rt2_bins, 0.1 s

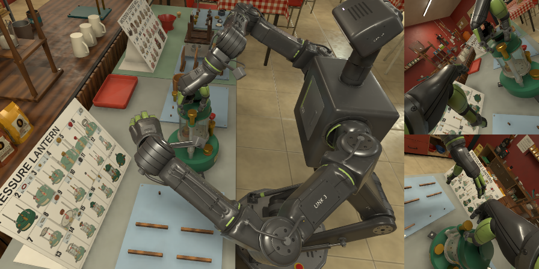R 470 76 280, 2 -1 -100, 90 43 1, 23, tips 15 21 124, 15 73 125, 6 45 72, -10 42 64, -22 41 58. L 564 188 244, 13 -35 -93, -36 85 -37, 96, tips 15 24 116, 21 -118 117, 4 -118 118, -12 -119 114, -28 -114 95. Base. Camera 411 702 808, 3 -71 -71, -99 -9 5

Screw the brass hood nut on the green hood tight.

0 128 128 131 129 129 128 190 128 128 128 128 128 128 128 128 128 128 128 128 128 128 128 128 128 128 128 128 128 0 128 128 128 128 128 128 128 128 128 128 128 128 128 128 128 128 128 128
